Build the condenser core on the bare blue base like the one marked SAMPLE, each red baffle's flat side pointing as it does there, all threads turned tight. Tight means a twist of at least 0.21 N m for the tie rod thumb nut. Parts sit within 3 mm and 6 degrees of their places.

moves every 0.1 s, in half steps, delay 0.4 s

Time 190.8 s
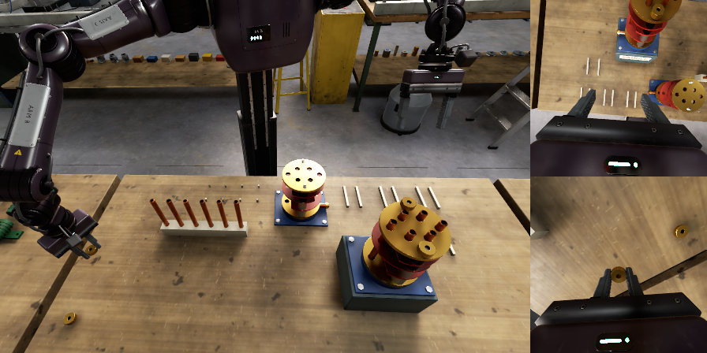C548 R370663332500600500448500415025e383553394 L590599375498592461400500506082e625532468

R563466517500494500500
R584458521500492500500
R596452523501490498500
R598452524501490498500
R598452524500490500500
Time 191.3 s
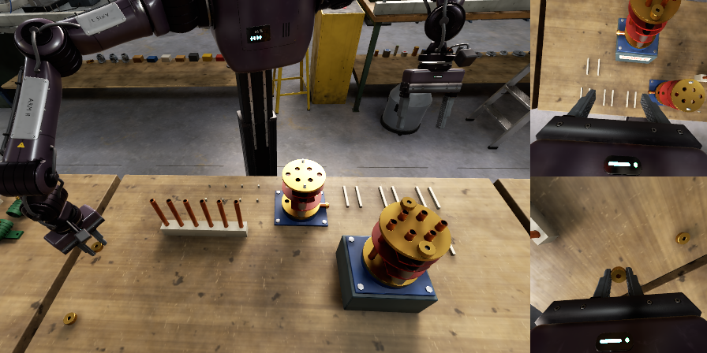C548 R377660333499600500450500413025e381551397 L589599375498592461400500506082e625532468

R601452523500490500500
R600452525500490500500
R598452524501488498500
R598452524503488499500e518490469
R602456526502490501500e526488459
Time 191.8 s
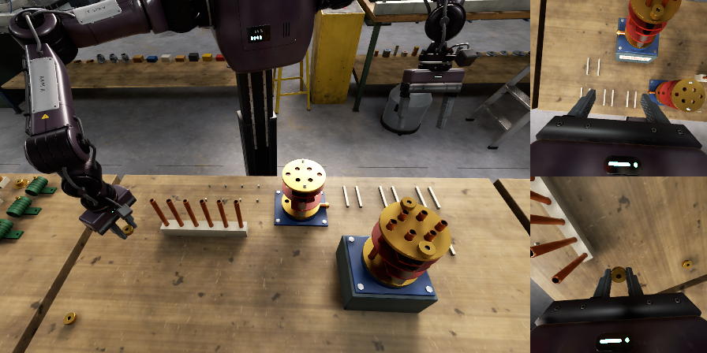C548 R403647339499600500458499409025e378547402 L590599375498592461400500506082e625532468

R602460524500490500500e530490455
R604466525500490500500e537492450
R606470526501490498500e547480443 L501498503e498498495
R606478526501490498500e561466439
R606482526500490500500e571458438
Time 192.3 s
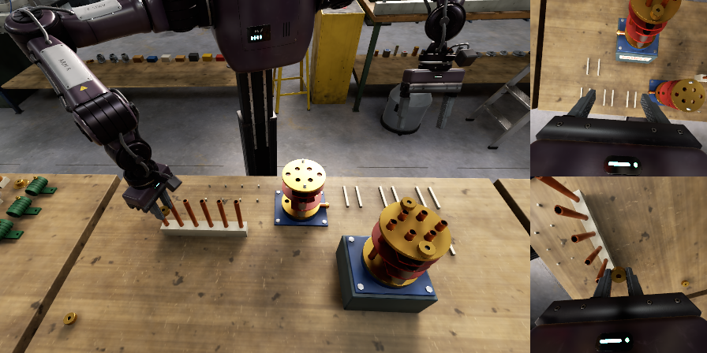C548 R431635345499600500468500405025e381545396 L590599375498592461400500506082e625532468

R606486526500488500500e581450440
R606492526500488500500e585466445
R606494526500490500500e592486449
R608500527501490498500e596486455
R607502524499490497500e603480463
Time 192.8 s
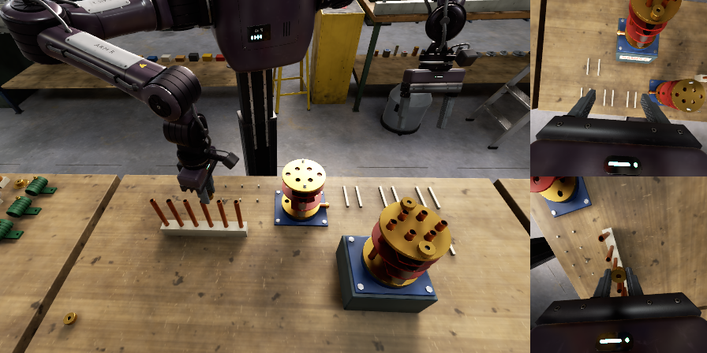C548 R460629352499600500477500403025e395538382 L590599375498592461400500506082e625531468

R604502525499490497500e605490471
R606502526500490500500e602502477
R605502528500490500500e603508484
R600502525499490497500e599508493
R590504522499490497500
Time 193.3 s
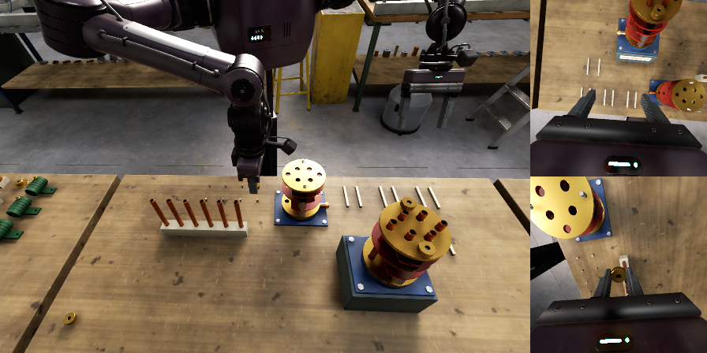C548 R490629358499600500487500401025e420531369 L590599375498592461400500506082e625531469

R568510517
R543514513500496500500
R518512505
R502510501
R495506502
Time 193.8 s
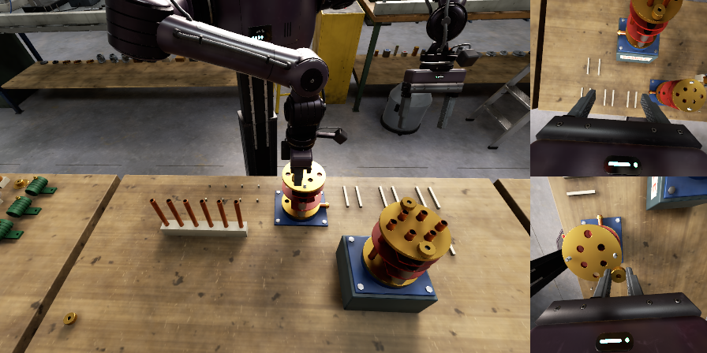C548 R518630364499600500496500400025e447532365 L590599375498592461400500506082e625532469

R496502503
R496502503
hold
hold
R497498501
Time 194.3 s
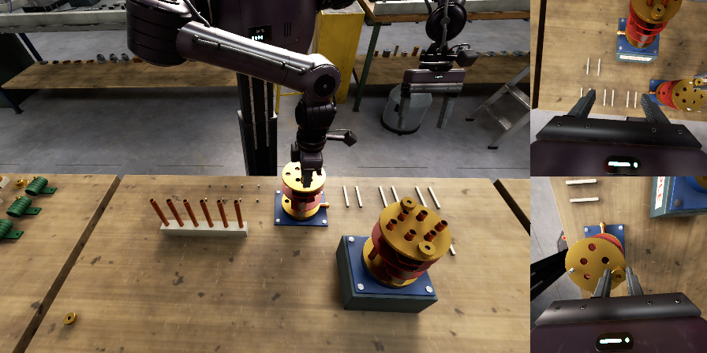C548 R522633365499600500497500400025e454535366 L590599375498592461400500506082e624531468

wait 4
R495498502
hold
R495500502
hold
hold
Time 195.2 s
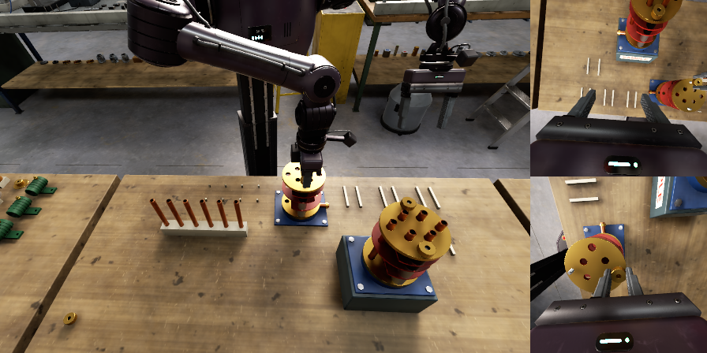C548 R522634365499600500497500400025e454535366 L590599375498592461400500506082e625531468

hold
R497498501
R496500498501500498500
R496502498
R496506500
R496506503
